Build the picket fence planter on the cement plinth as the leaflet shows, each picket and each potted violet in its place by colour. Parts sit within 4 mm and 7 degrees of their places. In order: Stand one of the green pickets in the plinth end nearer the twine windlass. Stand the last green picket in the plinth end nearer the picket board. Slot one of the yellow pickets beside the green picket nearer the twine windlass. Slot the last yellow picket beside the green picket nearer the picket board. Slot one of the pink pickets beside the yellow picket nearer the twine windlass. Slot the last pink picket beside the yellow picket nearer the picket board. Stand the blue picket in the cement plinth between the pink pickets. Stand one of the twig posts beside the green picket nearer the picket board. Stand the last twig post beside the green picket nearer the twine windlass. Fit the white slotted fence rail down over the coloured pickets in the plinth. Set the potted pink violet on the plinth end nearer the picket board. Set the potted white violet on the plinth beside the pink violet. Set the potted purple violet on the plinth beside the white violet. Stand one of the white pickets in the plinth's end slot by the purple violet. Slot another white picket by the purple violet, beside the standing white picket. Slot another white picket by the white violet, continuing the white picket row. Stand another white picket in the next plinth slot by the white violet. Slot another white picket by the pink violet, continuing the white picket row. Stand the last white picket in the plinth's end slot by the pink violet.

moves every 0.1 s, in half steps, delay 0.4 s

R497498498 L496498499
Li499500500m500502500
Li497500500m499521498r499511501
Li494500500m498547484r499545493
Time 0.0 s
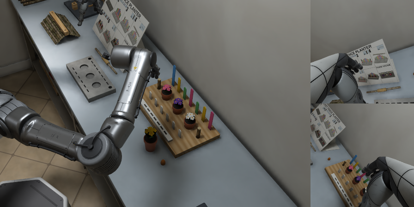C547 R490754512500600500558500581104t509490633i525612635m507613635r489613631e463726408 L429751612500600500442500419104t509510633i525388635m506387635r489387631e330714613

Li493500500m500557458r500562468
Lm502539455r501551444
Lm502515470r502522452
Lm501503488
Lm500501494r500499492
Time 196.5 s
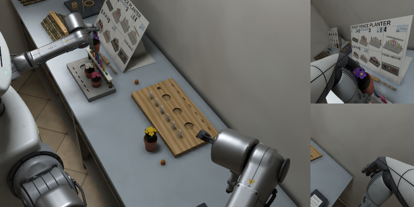C547 R560707383499600500579500562104t509490633i525612635m507613635r489613631e506679291 L429784606517599502503501400037t514477633i526422635m506425635r489453561e352759528

L484600505t499482496e512532477
L494600501t499482496
L500586497t499482496
L501564496t499482496
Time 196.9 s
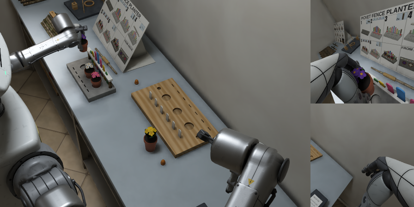C547 R560707383500600500579500562104t509490633i525612635m507613635r489613631e506679291 L414794615517599502509501400037t514477633i526423635m506425635r489453561e344758527

L501538496t499482496
Lt499482496
Lt499482496
L498498499t498482496
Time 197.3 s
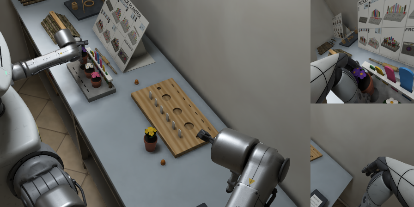C547 R560707383500600500579500562104t509490633i525612635m507613635r489613631e506679291 L412814616516599503510501401037t514477633i526423635m506425635r489453561e347764522

Lt498482496
Lt498482496
Lt498482496
L500498497t498482496
Lt498482496
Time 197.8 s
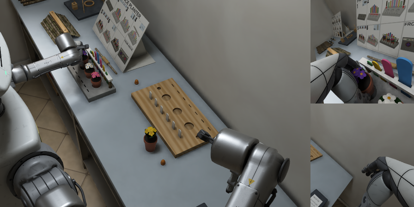C547 R560707383500600500579500562104t509490633i525612635m507613635r489613631e506679291 L412818616516599503510502401037t514477633i526423635m506425635r489453561e348766521

L500498497t498482496
Lt498482496
Lt498482496
Lt498482496
L498502499500500497500t498482496
L496508499t498482496
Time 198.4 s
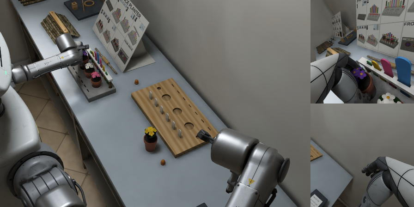C547 R560707383500600500579500562104t509490633i525612635m507613635r489613631e506679291 L413818615516599503510502401037t514477633i526423635m506425635r489453561e348767521

L494510498501498496500t498482496
L497508498501498496500t498482496
L498508499500500497500t497482496
L500508497t497482496
L500508497t497482496
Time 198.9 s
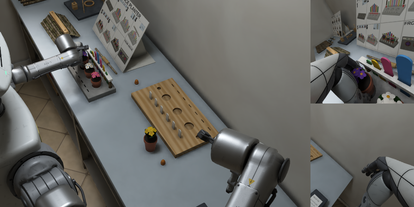C547 R560707383500600500579500562104t509490633i525612635m507613635r489613631e506679291 L412819615517598503510501401037t514477633i526423635m506425635r489453561e348767520

L498510499t497482496
L498508499t497482496
L498506499t497482496m501508497
Lt497482496
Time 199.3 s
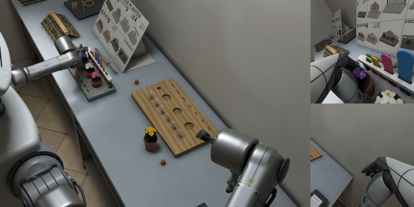C547 R560707383500600500579500562104t509490633i525612635m507613635r489613631e506679291 L412821615519598503511501401037t514477633i526423635m506425635r489453561e348768519

Lt497482496
Lt497482496
Lt497482496
Lt498491498i499505499m500504499
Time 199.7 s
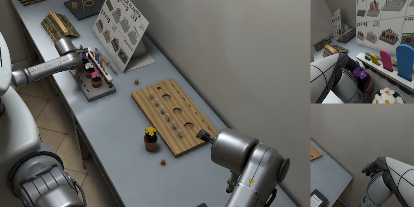C547 R560707383500600500579500562104t509490633i525612635m507613635r489613631e506679291 L413823615519598503511501401037t514477633i526423635m507425635r489453561e349768519

Lt500499500i500500501m500500501
Lt500501500i500499500m500499500
hold
Li500499499m500499499
Lt500501500i500499500m500499500
Lt499505500i500495500m500494500
Lt499509500i500492500m500490500r500502505
Lt498509500i499490500m499489500r500501506
Lt499505500r500501506
Lr500501505
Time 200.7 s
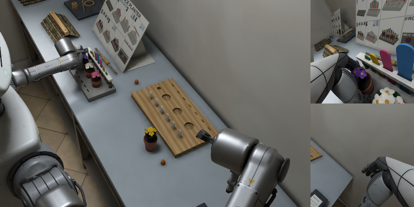C547 R560707383500600500579500562104t509490633i525612635m507613635r489613631e506679291 L412823615519598503511501401041t514479634i526421635m508423634r489453561e349768519

Lr500502504
L498490499r500501503
L498476499m500499500
L498462499
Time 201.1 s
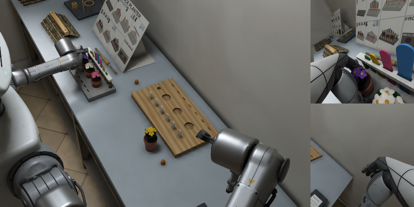C547 R560707383500600500579500562104t509490633i525612635m507613635r489613631e506679291 L413823615519598503511501401062t512488634i526410635m507411635r489455566e349768519

L498454499
L498442499e485480516
L498426499
L498426499
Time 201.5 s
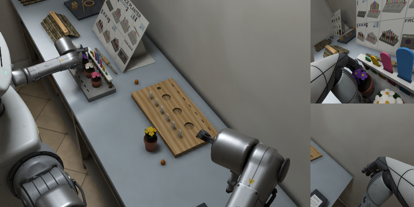C547 R560707383500600500579500562104t509490633i525612635m507613635r489613631e506679291 L413821615519598503511501401063t512489634i525409635m507410635r489457571e348768519

L497440500
L498464499
L500482500
hold
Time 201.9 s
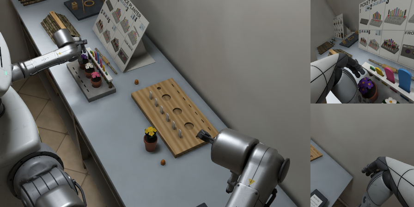C547 R560707383499600500579500562104t509490633i525612635m507613635r489613631e506679291 L413809615519598504511502401063t512489634i525409635m507410635r489456571e345764522

hold
hold
Lt500501500i500499500m500501500
Lt499505501i498493501m499514495
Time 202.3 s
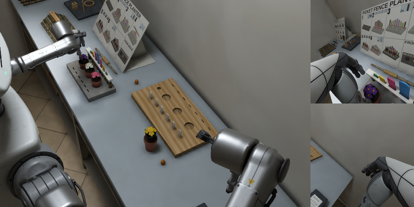C547 R560707383500600500579500562104t509490633i525612635m507613635r489613631e506679291 L413800615519598503511501401063t512489634i525409635m507410635r489456571e344762524

Lt498513501i495486501m499534478
Lt497517500i493485500m500538459
Lt498515498i494487498m500524456
Li498493498m501508471
Li498497499m501501489
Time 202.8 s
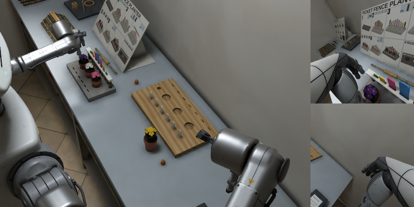C547 R560707383500600500579500562104t509490633i525612635m507613635r489613631e506679291 L413800615519598503511501401064t511493634i524404636m506420631r489456571e344762524

Lt500501500m500501497
hold
Lm500500499
L498488499500502500500t501493501i500503501
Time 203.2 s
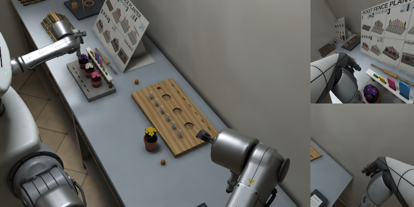C547 R560707383500600500579500562104t509490633i525612635m507613635r489613631e506679291 L413800615519598503511501401073t509510633i518388635m506452582r489456571e344762524

L502468497502504501500t502490501i500507501
L517450488502510501500t502489500i500509501
L536440475502516501500t502490500i500510500
L560450463503520502500t502490500i500509500e512486514
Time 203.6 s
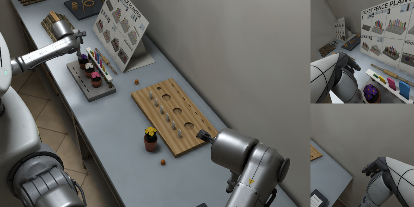C547 R560707383500600500579500562104t509490633i525612635m507613635r489613631e506679291 L413800615519598503511501401073t509510633i516388634m506453580r489456571e344762524

L579474451505524504500t502490500i500510500e523496510
L589492444505528504500t502490500i500510500e531506506
L590498443504530501500t502490500i500510500
L589498444504530501500t502490500i500510500
